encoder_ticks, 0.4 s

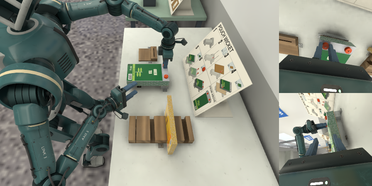R joints -5 46 -39 135 -32 -24 148, 394 -85 113, 82 57 -8, -3 -10 -99, 50. L joints 94 9 -106 54 103 -80 34, 587 63 98, 0 -1 -100, -17 -99 1, 20. Torso joints 381. Base. Camera 340 -590 762, 9 59 -80, 99 -16 -1
1991,2576,1601,3585,1689,1775,3730,50,3120,2146,842,2664,3217,1141,2436,20,381,0,0,2048

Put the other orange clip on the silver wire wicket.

1991,2577,1601,3585,1689,1775,3730,50,3120,2146,842,2666,3216,1142,2437,30,380,0,0,2048
